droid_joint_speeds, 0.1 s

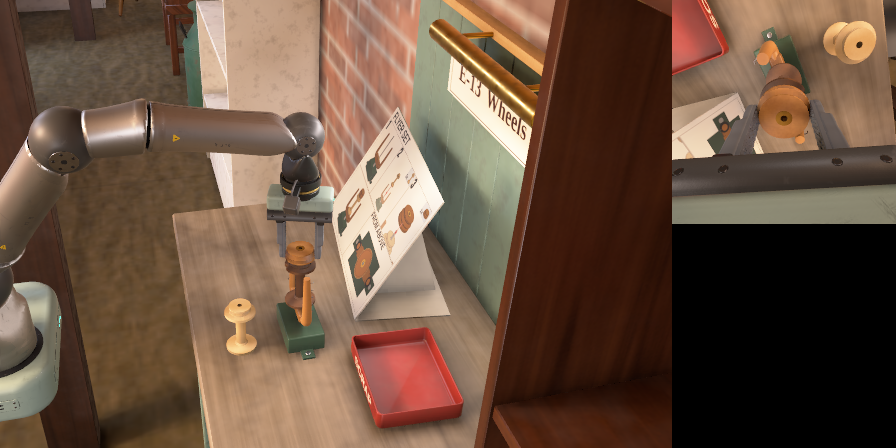R joints 35 32 37 74 -18 80 -71, 598 -113 192, 0 0 -100, -95 30 0, 51. Torso joints 444. Camera 349 -1200 957, 23 81 -54, 97 -26 3

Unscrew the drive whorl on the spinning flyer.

[0.29, 0.14, 0.53, 0.01, -0.32, 0.07, -1.88, 0.63, 0.003]
